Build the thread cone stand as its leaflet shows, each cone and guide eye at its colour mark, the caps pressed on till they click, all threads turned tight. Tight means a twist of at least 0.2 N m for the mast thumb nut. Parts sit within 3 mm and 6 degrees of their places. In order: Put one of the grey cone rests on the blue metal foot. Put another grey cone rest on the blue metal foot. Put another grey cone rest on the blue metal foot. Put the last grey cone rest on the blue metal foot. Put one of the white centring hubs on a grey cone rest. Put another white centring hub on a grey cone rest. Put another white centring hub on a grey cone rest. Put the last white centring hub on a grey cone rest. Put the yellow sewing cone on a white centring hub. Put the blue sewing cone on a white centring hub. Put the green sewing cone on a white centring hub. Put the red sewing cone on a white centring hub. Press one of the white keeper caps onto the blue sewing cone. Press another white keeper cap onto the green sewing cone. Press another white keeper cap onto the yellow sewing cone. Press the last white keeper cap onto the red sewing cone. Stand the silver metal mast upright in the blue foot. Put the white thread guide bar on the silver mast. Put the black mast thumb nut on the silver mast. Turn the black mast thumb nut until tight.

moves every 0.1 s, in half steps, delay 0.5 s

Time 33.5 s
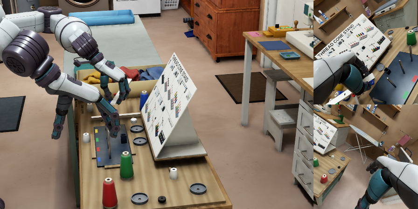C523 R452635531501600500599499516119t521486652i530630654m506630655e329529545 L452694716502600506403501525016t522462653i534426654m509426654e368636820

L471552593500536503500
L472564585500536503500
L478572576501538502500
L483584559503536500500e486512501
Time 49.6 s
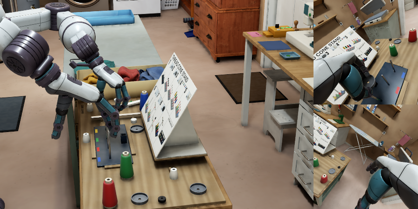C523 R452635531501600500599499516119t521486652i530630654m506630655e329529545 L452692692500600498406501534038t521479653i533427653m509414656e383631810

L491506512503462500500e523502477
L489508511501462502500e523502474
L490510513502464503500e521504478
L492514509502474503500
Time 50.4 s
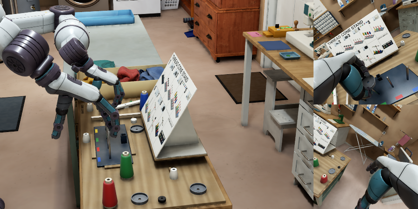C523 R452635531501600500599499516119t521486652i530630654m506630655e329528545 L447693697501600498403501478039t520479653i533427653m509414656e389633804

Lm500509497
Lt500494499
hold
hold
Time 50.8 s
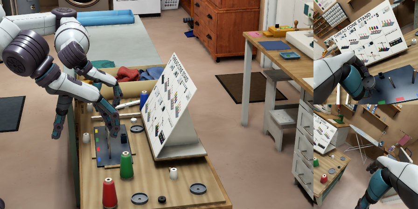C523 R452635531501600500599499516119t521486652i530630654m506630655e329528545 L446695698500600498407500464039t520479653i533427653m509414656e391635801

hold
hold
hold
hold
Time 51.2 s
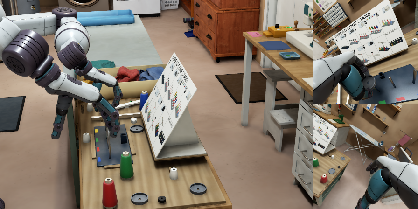C523 R452635531501600500599499516119t521486652i530630654m506630655e329528545 L446695698500600500407500464042t520482653i533424654m509415655e391635801

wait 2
L496500501497500492500
L491500502493500485500
L490500503492500483500t501492500
L491500505492500483500t501493500
hold
L498506501499500496500t500492499
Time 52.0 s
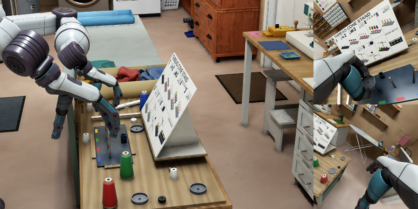C523 R452635531501600500599499516119t521486652i530630654m506630655e329528545 L446695698500600500407500464042t520482653i533424654m509415655e391635801

L502506499t500493499
L502506499
L500506500
L500508500
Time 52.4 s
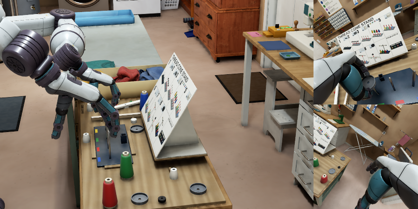C523 R452635531501600500599499516119t521486652i530630654m506630655e329528545 L444695699511599494407509464042t520482653i533424654m509415656e387637804

L500510500
L500510500e500498500
hold
hold
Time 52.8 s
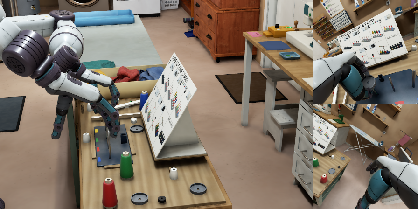C523 R452635531501600500599499516119t521486652i530630654m506630655e329528545 L444696699513599494407510464042t521482653i533424654m509415656e387639805

hold
hold
L501518502
L501538502
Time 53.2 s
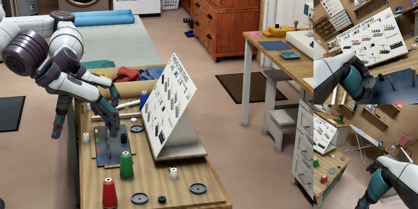C523 R452635531501600500599499516119t521486652i530630654m506630655e329528545 L444698699513599494407510464042t521482653i533424654m509415656e387639805

L501560502t500492500e496532498
L500572500t500493500e498536497
L500578500e496540495
L500574500e495540494
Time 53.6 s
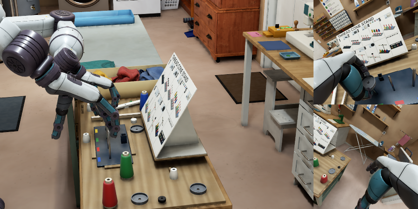C523 R452635531501600500599499516119t521486652i530630654m506630655e329528545 L444698699513599494407510464042t521482653i533424654m509415656e387639805

L502560499t501495499i500502500m500502500e495530497
L500548500e496524498
L503526500i500501500
L503508500t501495500
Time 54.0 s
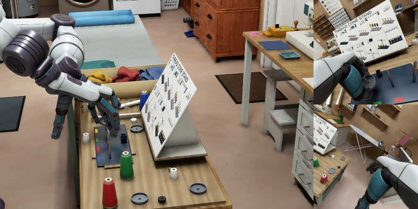C523 R452635531501600500599499516119t521486652i530630654m506630655e329528545 L444709699513599494407510464042t521482653i533424654m509415656e386645804

Lt501493500
L500500500500500500500t501492500i500501500m500501500
Lt501491499
Lt501488498i500505499m500505499
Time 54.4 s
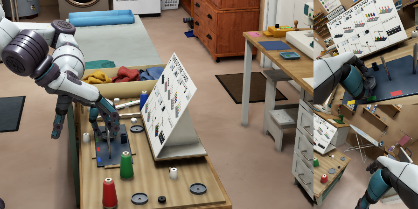C523 R452635531501600500599499516119t521486652i530630654m506630655e329528545 L444722699513599494407510464033t521478653i533426654m509423653e386652803

Lt501487498i500505499
Lt501487498i500505499m500505499
Lt502486498
hold
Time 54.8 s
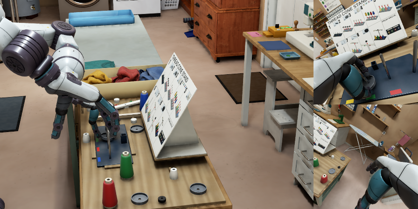C523 R452635531501600500599499516119t521486652i530630654m506630655e329528545 L444723699513599494407510464033t521478653i533426654m509424653e386652803

L507500502
hold
hold
hold
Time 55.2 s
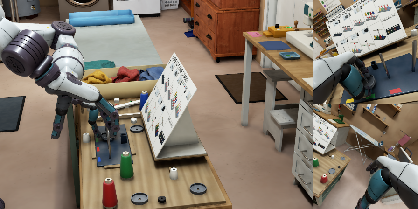C523 R452635531501600500599499516119t521486652i530630654m506630655e329528545 L443723698513599494407510464026t521476653i533431653m509428652e385652803

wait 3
L503502500500500500500
hold
hold
L504500502i499501500
hold
Lt500495500
Lt500501500i501500500
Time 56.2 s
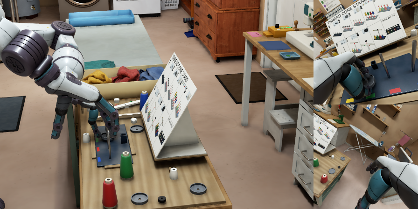C523 R452635531501600500599499516119t521486652i530630654m506630655e329528545 L443723698512599494407509464023t521474653i533432653m509430652e385652803

Lm500499500
Lt500501500i501499500
Li500498500m500498500
Lt500500499i500497500m500497500
Lt501503499i500493500m500493500
Lt501506499i500485501m500485501
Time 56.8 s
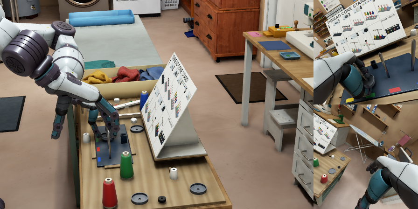C523 R452635531501600500599499516119t521486652i530630654m506630655e329528545 L443723698512599494407509464023t521474653i533432653m509430652e385653803

Lt501509500i500480501m500481502
Lt500509501i500479502m500481502
Lt500509501i500483501m500485501
Lt500508501i500487501m500488501
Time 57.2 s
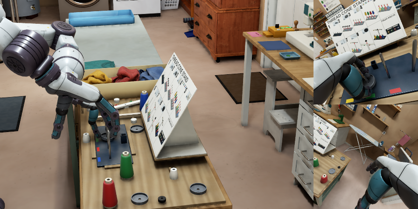C523 R452635531501600500599499516119t521486652i530630654m506630655e329528545 L443723698512599494407509464028t521477653i533430653m509428652e385653803

Lt500504500i500492500
Lt500501500m500496500
Lt500498500
Lt500498500
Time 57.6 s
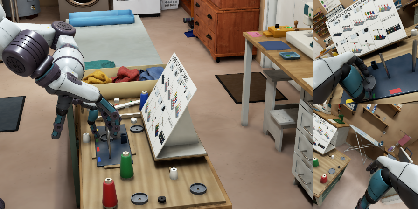C523 R452635531501600500599499516119t521486652i530630654m506630655e329528545 L444724698512599494407509464056t521485653i534410654m509409654e385653803

Lt500497500
Lt500497500
Lt500497500
hold
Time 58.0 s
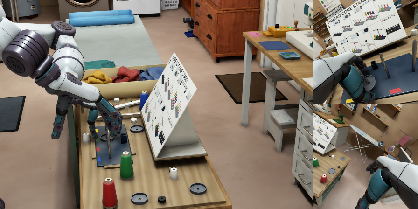C523 R452635531501600500599499516119t521486652i530630654m506630655e329528545 L443723698512599494407509464075t521492653i534397655m509397655e385653803

hold
L503470500
L504438502t500498500i500501500m500502500e504468505
L504410502m500501500e506452505
L500400500t500494500i500503500m500503500e508446507
L499392498t500498500m500501500e508442504
L501396502t500496500m500503500e505444503
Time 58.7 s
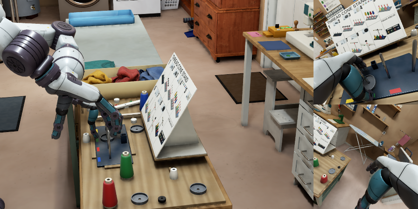C523 R452635531501600500599499516119t521486652i530630654m506630655e329528545 L443723698512599494407509464071t521488653i534397655m509397654e385653803

L506422505503512500500t500501500m500501500e493452513
L516454510504524499500m499500500e477464526
L524482517506532501500m500499500e468476530
L528500523506534501500e460486536
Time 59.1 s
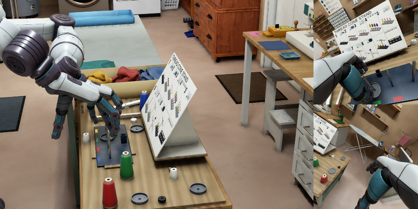C523 R452635531501600500599499516119t521486652i530630654m506630655e329529545 L444704698513599494407510464066t521484653i534398655m509399654e386644805

L528512523506536501500e458492538
L528514523504538499500
L529518521503538500500
L526520520503538500500
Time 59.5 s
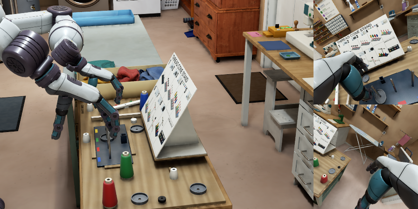C523 R452635531501600500599499516119t521486652i530630654m506630655e329529545 L446690700512599495404511475064t521484653i534400655m509400655e385634807

L527520522503538500500
L527522522503538500500
L526522520503538500500e481490512
L525524519504538502500e487486510
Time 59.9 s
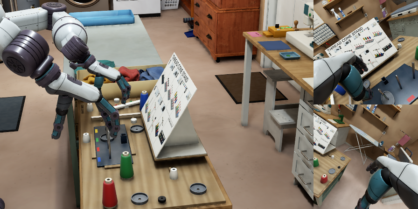C523 R452635531501600500599499516119t521486652i530630654m506630655e329529545 L452692704510599496401510502065t521485653i534400655m509399655e377631814

L526524520504538502500e492488506
L526526520503536500500e495492504
L525524519501536502500
L522526518502538503500
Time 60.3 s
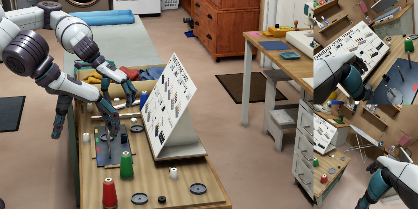C523 R452635531501600500599499516119t521486652i530630654m506630655e329529545 L457696709508600497405509530065t521485653i534400655m509399655e371631818

L525524519503538500500
L524526517503536500500
L522528516502536503500
L522528516502536503500e520516484
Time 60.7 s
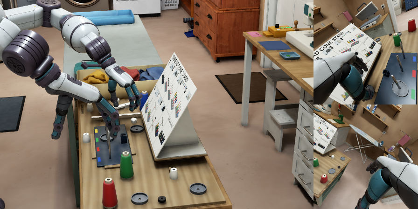C523 R452635531501600500599499516119t521486652i530630654m506630655e329529545 L462701712506600498416507555065t521485653i534400655m509399655e370628819

L522530516504538502500e522520483
L519530515503538500500e524526482
L517534512502538503500
L514532512502536503500
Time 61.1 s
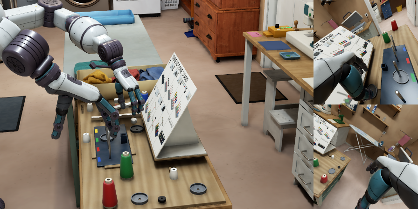C523 R452635531501600500599499516119t521486652i530630654m506630655e329528545 L467706716505600498435504575065t521485653i534400655m509399655e372628818

L512532509502536503500
L511534507501534502500
L507532502501528502500
L501528502501518502500e515514483
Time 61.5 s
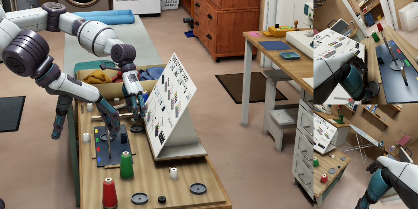C523 R452635531501600500599499516119t521486652i530630654m506630655e329528545 L471713719503600499458502591065t521485653i534400655m509399655e376632815

L500514500503510500500
L501504502
L500502500500500500500
hold
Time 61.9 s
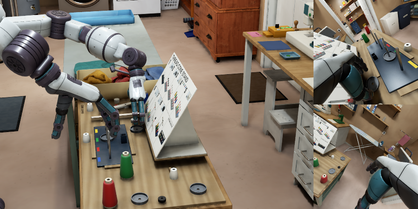C523 R452635531501600500599499516119t521486652i530630654m506630655e329528545 L474719721501600499482501598065t521485653i534400655m509399655e382640810

hold
hold
L498506501
L498518501498500501500
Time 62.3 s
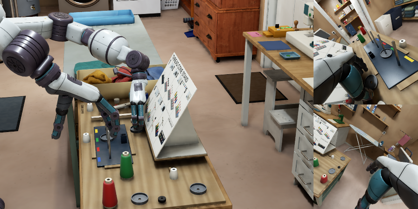C523 R452635531501600500599499516119t521486652i530630654m506630655e329528545 L474722721501600500489500599065t521485653i534400655m509399655e384642807

L498528501
L500534500
L500532500
L500526500
L500518500
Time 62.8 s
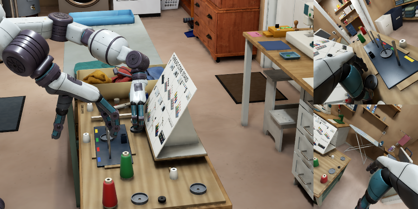C523 R452635531501600500599499516119t521486652i530630654m506630655e329528545 L474723721501600500489500599065t521485653i534400655m509399655e384642807

hold
L498512501
Li500499500
Lt500496500i500504500m500504500
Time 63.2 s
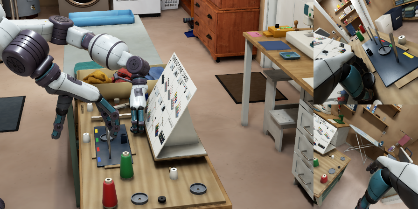C523 R452635531501600500599499516119t521486652i530630654m506630655e329528545 L473729721500600499489501599065t521485653i534400655m509399655e384647806

L498510501t500495500i500505500m500505500
hold
Lt500495500i500505500m500505500
L500508500t500495500i500505500m500505500
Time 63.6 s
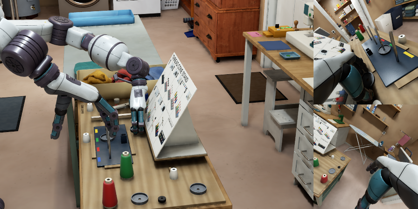C523 R452635531501600500599499516119t521486652i530630654m506630655e329528545 L473729721500600500488500599065t521485653i533400655m509399655e384647806

L500510500i500505500m500505500
Lt500499500i500505500m500505500
Li500506500m500505500
Lt500499500m500505500
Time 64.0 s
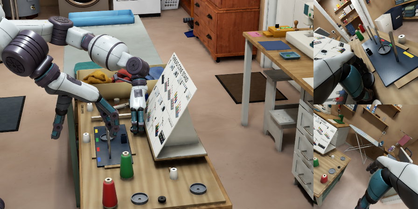C523 R452635531501600500599499516119t521486652i530630654m506630655e329528545 L473729721500600499488501599062t521485653i533401655m509404655e384647806

Li500506499m500505500
L500508503i500507499m500505500
L500510503m500501500
Li500504500
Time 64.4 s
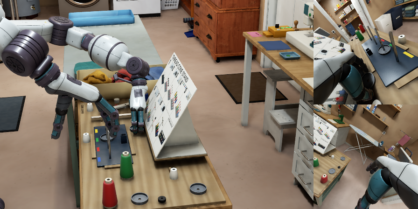C523 R452635531501600500599499516119t521486652i530630654m506630655e329528545 L473729721500600499488501599058t521485653i534403655m509409655e384647806

Lt500497500i500499500m500501499
Lt500493500i500501500m500504499
Lt501488499i499504499m500506498
L500510500497500500500t501485499i499506499m500507498
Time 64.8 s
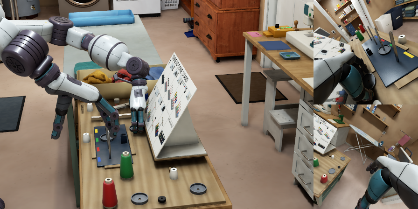C523 R452635531501600500599499516119t521486652i530630654m506630655e329528545 L473729721500600499488501599053t521485653i534409654m509414655e384647806

hold
Lt501484498i500506499m499507498
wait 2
Lt500484499m500506499
hold
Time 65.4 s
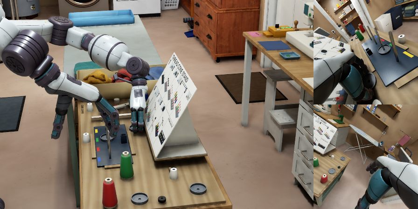C523 R452635531501600500599499516119t521486652i530630654m506630655e329528545 L473729721500600500488500599050t522484653i533411654m509416654e384647806

hold
hold
L500496500498500501500
L499490498497500500500
L492484496
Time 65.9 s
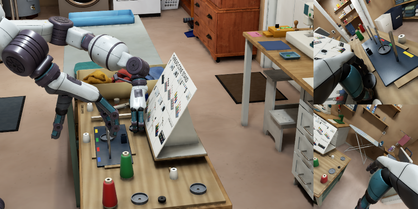C523 R452635531501600500599499516119t521486652i530630654m506630655e329528545 L473729721500600500488500599049t522484653i534412654m509417654e384647806

L483482498
L484468500500494500500
L489456499498488501500
L485448497498478501500e477462526
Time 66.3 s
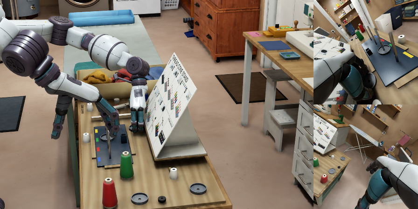C523 R452635531501600500599499516119t521486652i530630654m506630655e329528545 L473729721499600500488500599048t521483653i534412654m509417655e384647806

L478448497498468501500e466456534
L472446497500464500500e461454535
L465450497500464500500e460458534
L465448494497464500500e462452532
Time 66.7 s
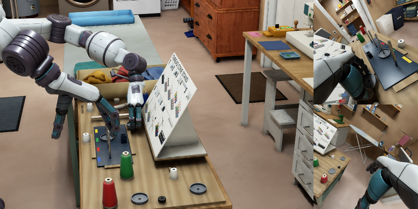C523 R452635531501600500599499516119t521486652i530630654m506630655e329528545 L471723721500600499485501599048t521483653i534411654m509417655e381645809

L462452494498462501500e464456528
L462452494498462501500e464458526
L462452494498464501500e463464524
L459456494498464501500
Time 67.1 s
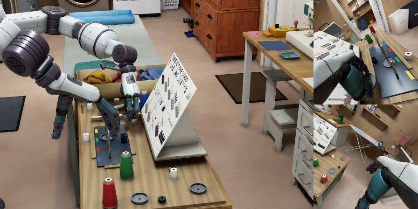C523 R452635531501600500599499516119t521486652i530630654m506630655e329528545 L466712720500600499463501593048t521483653i534411654m509417655e375636815

L459454494500462500500
L454460493501462502500
L453464491500464503500
L455480492500466503500
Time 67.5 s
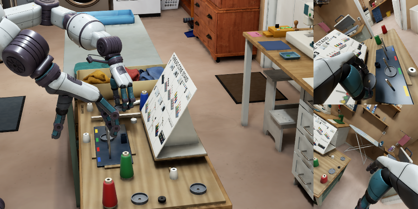C523 R452635531501600500599499516119t521486652i530630654m506630655e329529545 L458702719500600498439501579048t521483653i534411654m509417655e367627821

L462498494500470500500
L475516497500478500500
L489526499500484500500
L496520498501492502500e506504498
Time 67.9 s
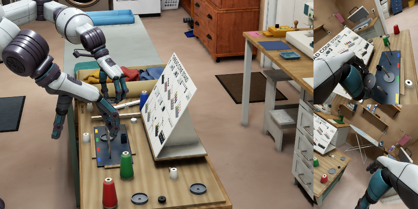C523 R452635531501600500599499516119t521486652i530630654m506630655e329528545 L449693718500600499420501560048t521483653i534411654m509417655e361622825

Le504494499
hold
L500500500500500500500
hold
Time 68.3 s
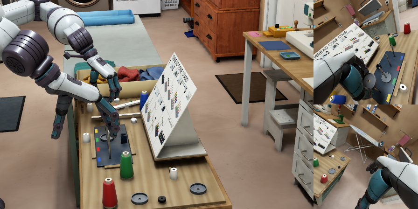C523 R452635531501600500599499516119t521486652i530630654m506630655e329528545 L442693717500600498410501543048t521483653i534411654m509417655e358623827

hold
hold
L505500506503500500500
L507500512504500502500
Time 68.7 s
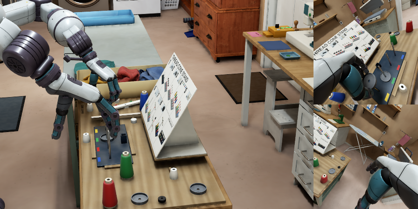C523 R452635531501600500599499516119t521486652i530630654m506630655e329529545 L442695717500600499409500541048t521483653i534411654m509417655e358623826

L506500511
L501502504
L500506500
L500508500
L500510500
